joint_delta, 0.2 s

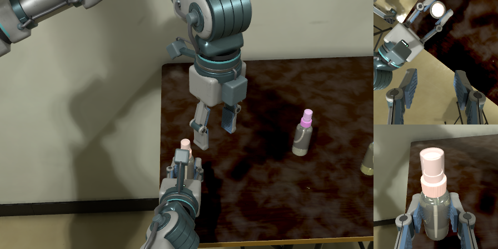R joints 76 25 -90 96 -57 16 -57, 489 150 87, 7 96 -27, 100 -7 0, 32. L joints 118 23 -95 84 -72 96 -168, 542 81 247, 0 1 -100, 75 66 0, 50. Torso joints 244. Camera 520 -424 717, -4 74 -67, 100 3 -2

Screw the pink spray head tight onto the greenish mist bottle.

R438478552460512569425495 L500500500501500500501500
